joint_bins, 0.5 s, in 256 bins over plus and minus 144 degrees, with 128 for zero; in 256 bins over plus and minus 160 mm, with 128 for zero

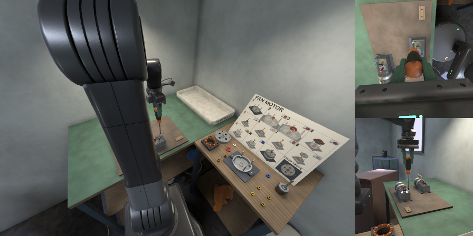R joints 8 16 92 0 72 68, 444 -119 1106, 0 0 -100, -97 -24 0, 31. Torso joints 479. Camera -90 -30 1528, 71 -26 -66, -35 -94 0

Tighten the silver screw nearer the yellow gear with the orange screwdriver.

128 128 128 128 128 71 0 128
